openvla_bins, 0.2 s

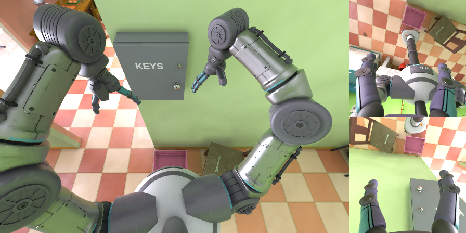R 107 -95 439, -1 49 87, -98 18 -11, 83, tips 0 -50 96, 8 49 97, -8 49 97. L -140 -28 344, 0 49 87, 98 -19 10, 83, tips 0 50 96, 8 -49 97, -8 -49 97. Camera 2002, 0 -49 -87

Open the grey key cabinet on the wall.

118 130 158 133 119 134 255 128 128 128 128 128 128 128 128 128 128 128 128 128 128 128 255 128 128 128 128 128 128 128 128 128
